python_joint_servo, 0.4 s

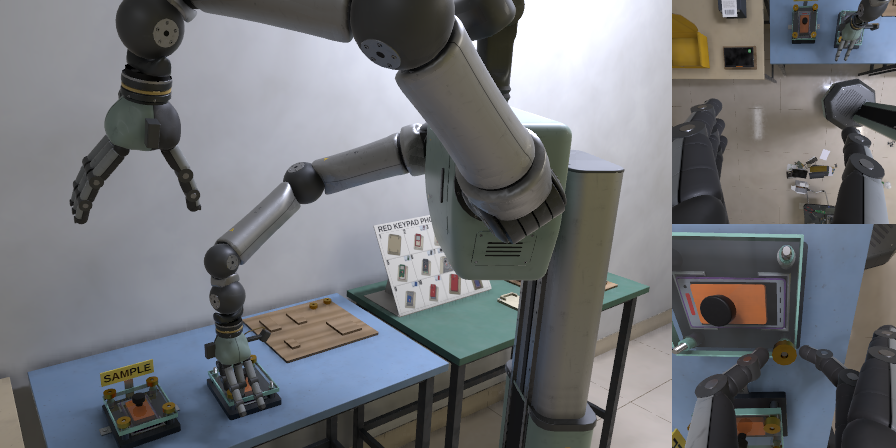R joints 72 20 -106 70 -64 -9 16, 549 -132 843, 0 -1 -100, -57 82 -1, 33, tips 0 -26 145, 23 97 134, 0 25 147, -23 97 134. L joints 143 37 -124 86 -79 39 164, 591 259 1387, 20 -17 -97, -87 -49 -9, 126, tips 0 76 145, 23 -74 147, 0 -74 147, -23 -74 147. Torso joints 882. Base. Camera 337 1012 1588, -2 -96 -29, -100 1 1
right.servo_j([1.253, 0.342, -1.849, 1.222, -1.118, -0.161, 0.280])
right.gripper.move(0.033)
right.move_thumb(0.000, -0.026, 0.145)
right.move_index(0.023, 0.097, 0.134)
right.move_middle(0.000, 0.025, 0.147)
right.move_ring(-0.023, 0.097, 0.134)
left.servo_j([2.496, 0.648, -2.162, 1.497, -1.374, 0.685, 2.863])
left.gripper.move(0.126)
left.move_thumb(0.000, 0.076, 0.145)
left.move_index(0.023, -0.074, 0.147)
left.move_middle(0.000, -0.074, 0.147)
left.move_ring(-0.023, -0.074, 0.147)
torso.move(0.882)
base.move(0.000, 0.000, 0.000)

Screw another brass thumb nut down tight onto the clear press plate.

right.servo_j([1.366, 0.305, -2.066, 1.268, -0.988, -0.038, -0.537])
right.gripper.move(0.009)
right.move_thumb(0.000, -0.020, 0.145)
right.move_index(0.023, 0.102, 0.130)
right.move_middle(0.000, 0.017, 0.146)
right.move_ring(-0.023, 0.102, 0.129)
left.servo_j([2.497, 0.647, -2.163, 1.495, -1.375, 0.686, 2.861])
